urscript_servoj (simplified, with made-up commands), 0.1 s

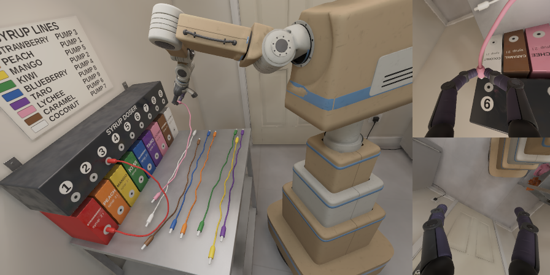R joints -15 138 25 136 -55 31 74, 272 -345 285, 0 0 -100, 0 100 0, 126, tips 0 -74 146, 0 74 147. L joints -27 120 5 108 -37 -17 76, 454 565 229, 56 29 -78, -63 75 -18, 9, tips 0 12 146, 0 -13 146. Torso joints 542. Base. Camera -477 569 609, 82 -8 -57, -25 -94 -22
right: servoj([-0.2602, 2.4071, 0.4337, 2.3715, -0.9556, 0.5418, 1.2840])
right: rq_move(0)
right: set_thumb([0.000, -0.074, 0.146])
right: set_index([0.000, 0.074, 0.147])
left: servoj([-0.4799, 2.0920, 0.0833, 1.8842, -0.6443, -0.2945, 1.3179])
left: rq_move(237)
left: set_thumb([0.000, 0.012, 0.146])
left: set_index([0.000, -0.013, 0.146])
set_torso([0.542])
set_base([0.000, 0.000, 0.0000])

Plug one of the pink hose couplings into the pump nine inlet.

right: servoj([-0.2593, 2.4060, 0.4331, 2.3717, -0.9558, 0.5424, 1.2833])
left: servoj([-0.5298, 2.1436, 0.1340, 1.8711, -0.6946, -0.2945, 1.4478])
left: rq_move(255)
left: set_thumb([0.000, -0.002, 0.139])
left: set_index([0.000, 0.008, 0.136])
set_base([0.000, 0.000, -0.0002])
